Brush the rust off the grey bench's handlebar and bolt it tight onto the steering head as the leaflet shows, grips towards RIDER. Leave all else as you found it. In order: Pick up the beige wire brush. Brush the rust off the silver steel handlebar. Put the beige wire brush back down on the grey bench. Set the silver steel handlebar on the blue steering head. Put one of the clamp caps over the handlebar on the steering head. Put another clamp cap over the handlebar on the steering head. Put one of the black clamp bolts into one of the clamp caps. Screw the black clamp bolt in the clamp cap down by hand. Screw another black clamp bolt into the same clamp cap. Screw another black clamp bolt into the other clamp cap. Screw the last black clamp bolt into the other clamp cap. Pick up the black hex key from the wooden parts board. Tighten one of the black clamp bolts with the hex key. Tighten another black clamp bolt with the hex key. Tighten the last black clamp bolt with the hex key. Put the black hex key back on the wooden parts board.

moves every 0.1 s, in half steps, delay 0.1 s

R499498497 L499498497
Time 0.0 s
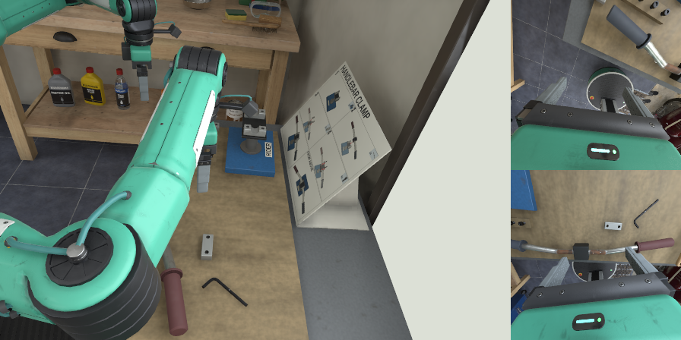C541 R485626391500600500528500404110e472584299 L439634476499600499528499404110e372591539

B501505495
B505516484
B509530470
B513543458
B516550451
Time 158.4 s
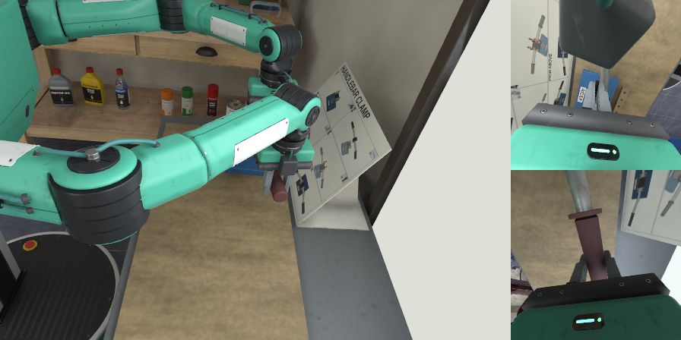C541 R528641397500600500598500520032e462584330 L522632437501600492400501497005e455588507

L458502506502536505500
L457502508502536505500
L457502513502536505500
L457502515502536505500
L457502519502536505500
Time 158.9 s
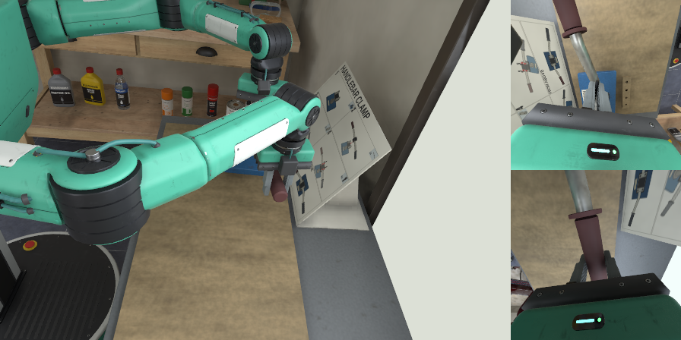C541 R528641397500600500598500520032e462584330 L516632438499600492405502531005e453588511

L459502522504538506500
L460502524504538506500
L461502527504536506500e495502515
L462502529505536504500e491500520
L463502534505538504500e491500520
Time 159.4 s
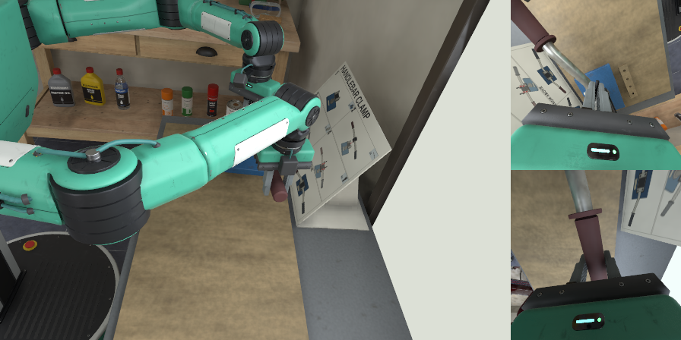C541 R528641397500600500598500520032e462584330 L510632441497600493421502561005e452589516

L464502536505538504500
L469502536505534504500
L474502531505522504500
hold
hold
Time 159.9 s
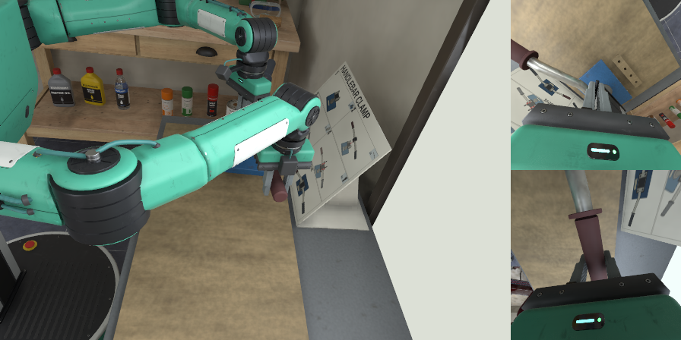C541 R528641397500600500598500520032e462584330 L507632444496600494438502578005e450589520

hold
L490502511505492504500
L499502504505484504500
L506502496503478503500
L510502491501476503500
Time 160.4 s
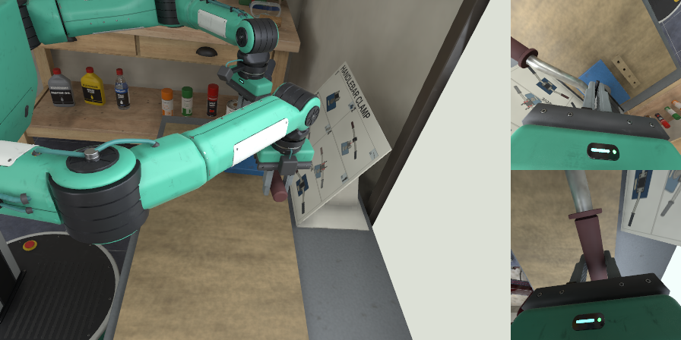C541 R528641397500600500598500520032e462585330 L508632443495600496432500573005e451589517

L508502494
hold
L499500502500498500500
hold
hold
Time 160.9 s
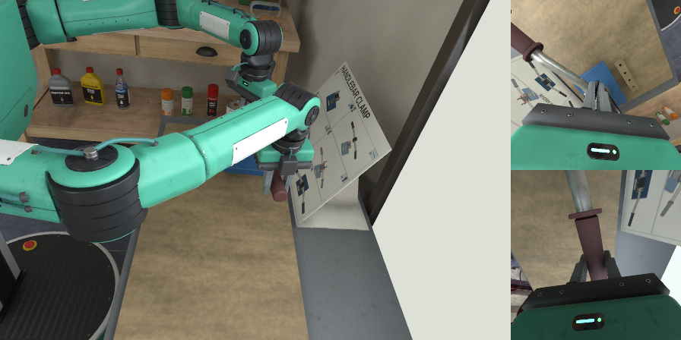C541 R528641397500600500598500520032e462585330 L509632442494600496427499568005e452589515

L499498504
L499496504
L499492502
L499486502
L497480501
L499478504501498498500
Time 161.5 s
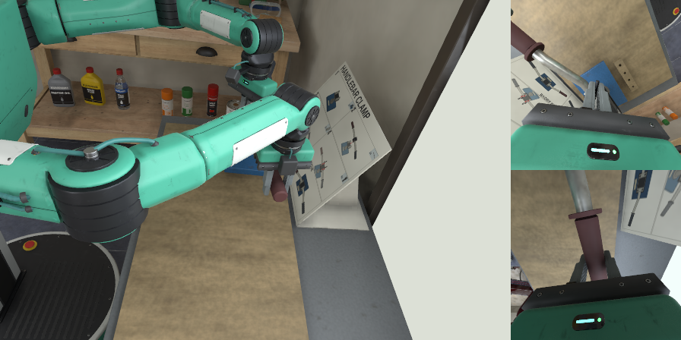C541 R528641397500600500598500520032e462585330 L509630442494600496427499568005e452588515

L507478511501488498500
L516478520501476498500
L526480530503468497500
L530484536503466497500e498484499
L531490538503464497500
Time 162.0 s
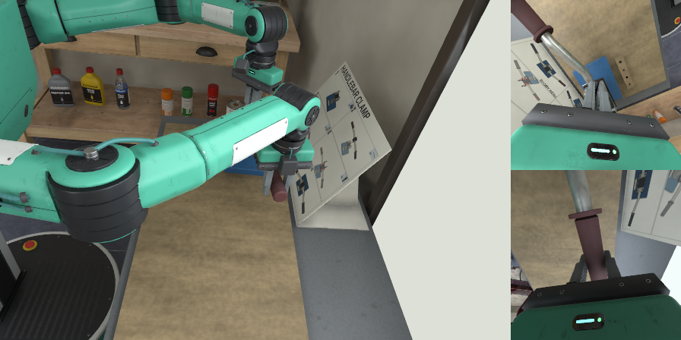C541 R528641397500600500598500520032e462585330 L513625447496600496415499553005e451585516

L532494541503464497500
L532500541503464497500
L531506538503464497500
L525510532503470497500
L517512523503470499500
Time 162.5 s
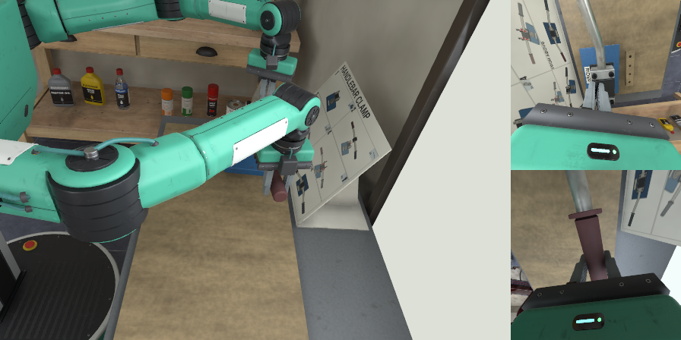C541 R528641397500600500598500520032e462585330 L523625458499600499402500522005e451584516

L509506512503442499500e503498492
L501502503501410498500e502494494
L498496499501396498500
L497500501498402499500
L499504497491438497500
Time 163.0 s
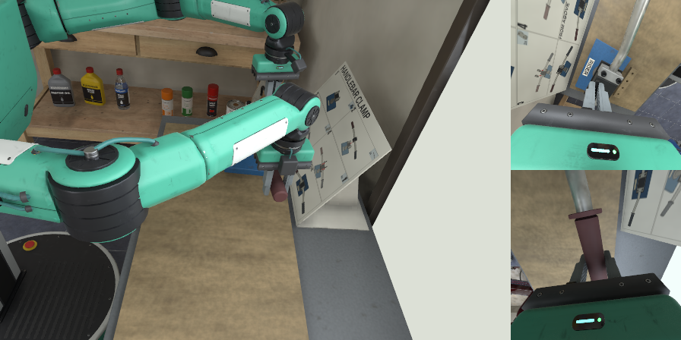C541 R528641397500600500598500520032e462585330 L524627460500600500412501453005e451584516

L499506497487478494500
L498504499491498495500
L500500500496500499500
hold
hold
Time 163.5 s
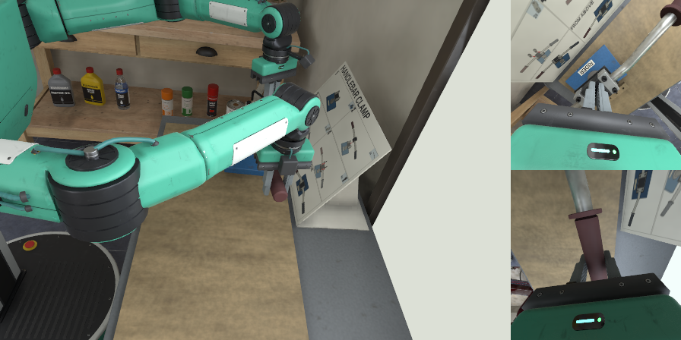C541 R528641397500600500598500520032e462585330 L525628459504600494422499438005e450586520

hold
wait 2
L490496509489502494500
L483494517480502491500e476514551
L482494521477502488500e469516559
L487494514479502486500
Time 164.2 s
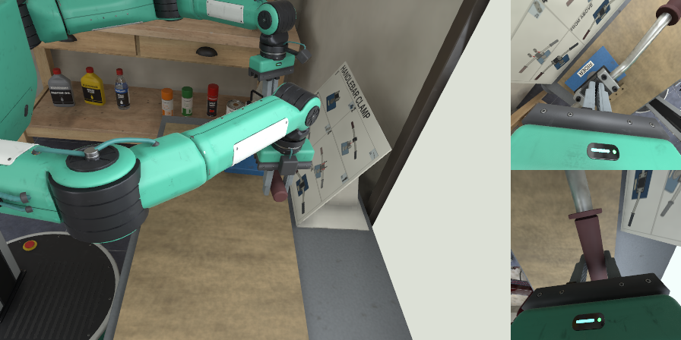C541 R528641397500600500598500520032e462585330 L523627462508598485421497439005e445588529

L494500506487500489500
L497504501
L498506499
L496504501
L497504501
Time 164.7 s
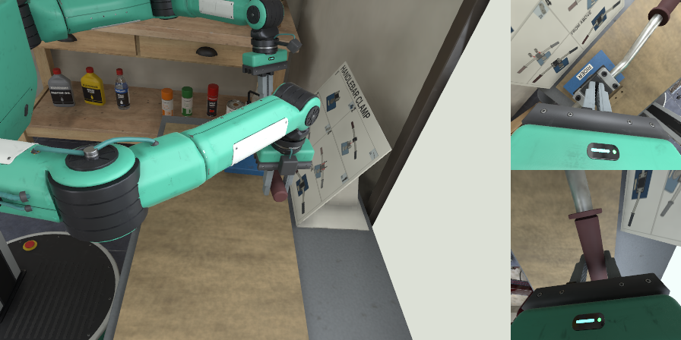C541 R528641397500600500598500520032e462585330 L522627463514596477421497439005e442590534

L499506502499500502500
L500512500508500507500
L501518496518500515500
L502522494521500518500
L501520496520498515500
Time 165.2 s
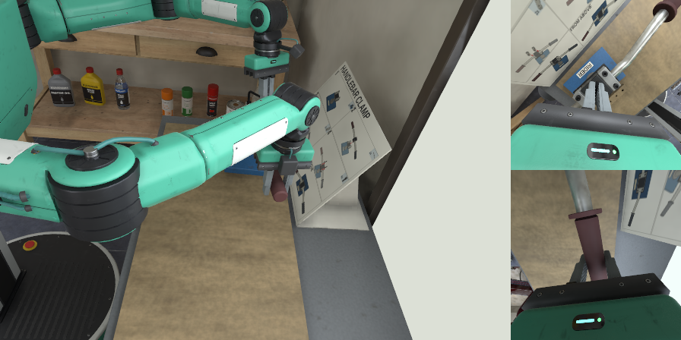C541 R528641397500600500598500520032e462585330 L522630462507599486421496439005e447589526

L495514496512498508500
L491506495503500503500
L491502495
hold
hold
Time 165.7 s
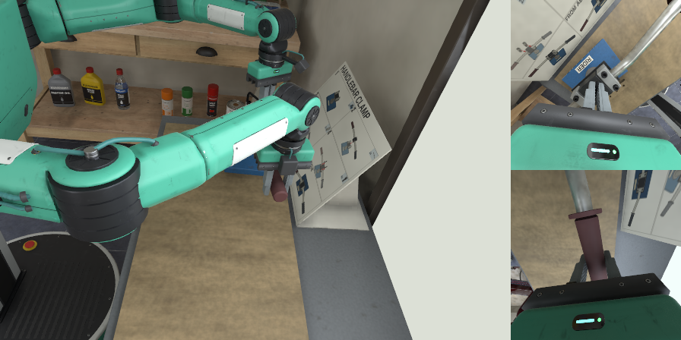C541 R528641397500600500598500520032e462585330 L521632461501600493421497439005e448588523

hold
L503500503
L506500506
L504498506
L501496503
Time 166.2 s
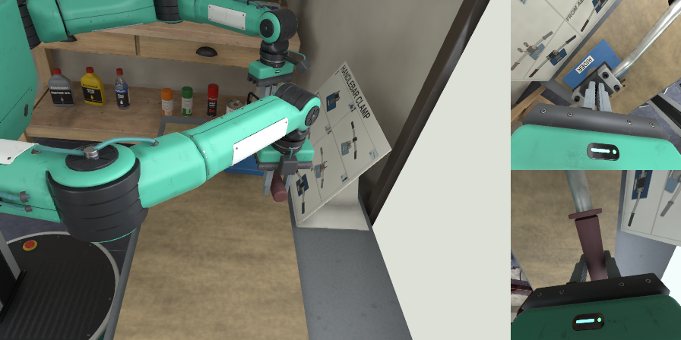C541 R528641397500600500598500520032e462585330 L522632462501600493421496439005e449588523

L500492500
L498486499
L498482499
L501482498
L506488489
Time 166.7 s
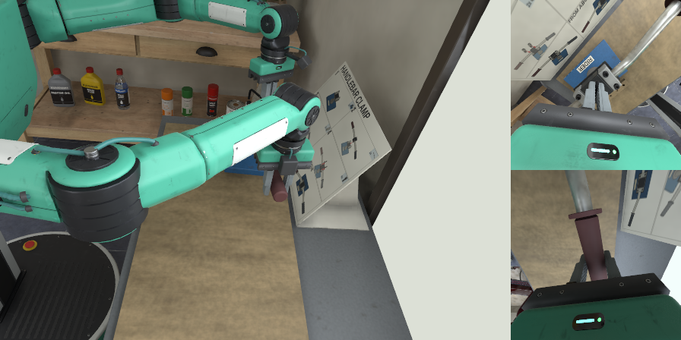C541 R528641397500600500598500520032e462585330 L523629462501600493421496439005e449587522

L512494483
L509498486
hold
hold
hold
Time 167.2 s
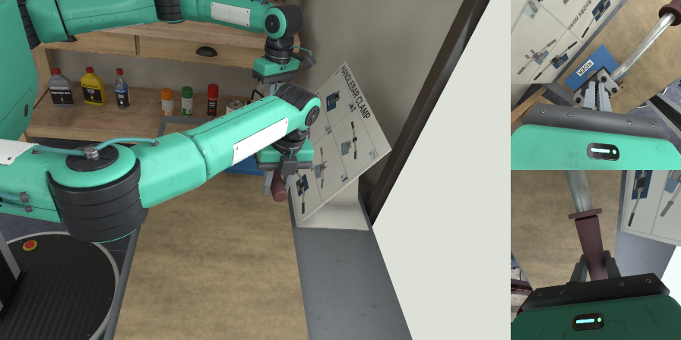C541 R528641397500600500598500520032e462585330 L525628459501600493421496439005e450587519

hold
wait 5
L493494508489500488500e484502533
L486490516479500476500
L483488519477500475500
L487492514479500482500
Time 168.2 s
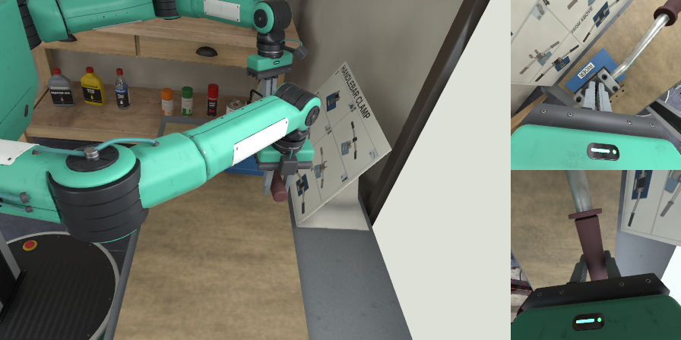C541 R528641397500600500598500520032e462585330 L523627462514597481421500439005e444589531

L494500506487500489500
L497506501
L496506499
hold
L497500501
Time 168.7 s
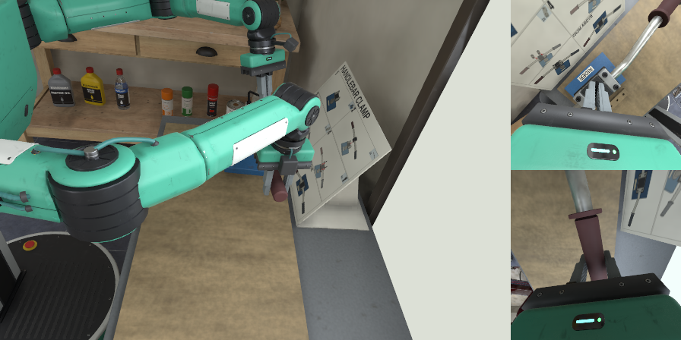C541 R528641397500600500598500520032e462585330 L522628463519595476421500439005e441591536

L499502502501500503500
L501508498507500509500
L501514496516500514500
L502518494522498516500
L502516494520498515500
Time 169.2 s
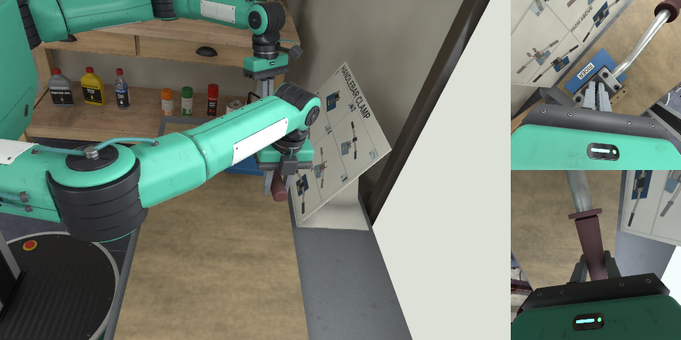C541 R528641397500600500598500520032e462585330 L523631462510598486421499439005e445589529

L496510494514500509500
L490502492
hold
L495498496497498501500
hold
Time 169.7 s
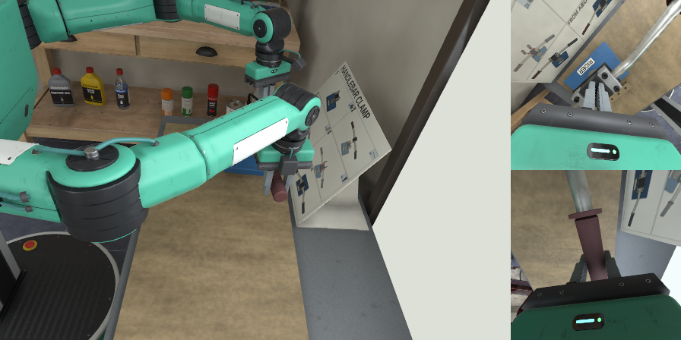C541 R528641397500600500598500520032e462585330 L522632461506600493421500439005e447588525

hold
L486500493498512499500
L477500488497528501500
L473502486499534502500e499504502
L470502488499534502500e499500502
